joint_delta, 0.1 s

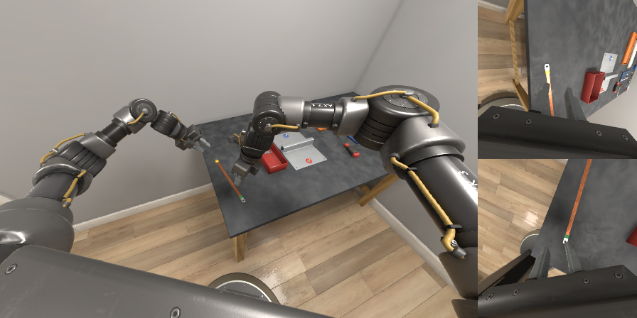R joints 95 -1 -97 92 -69 7 116, 466 73 149, -4 23 -97, 93 -35 -12, 30. L joints 60 45 -49 86 -73 -8 -38, 630 271 124, 35 -48 -81, 29 -76 58, 30. Torso joints 736. Base. Camera 128 15 631, 66 12 -74, 18 -98 0

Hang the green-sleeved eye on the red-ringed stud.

R504472464485503502592500 L555472425458485497548500 B500500500
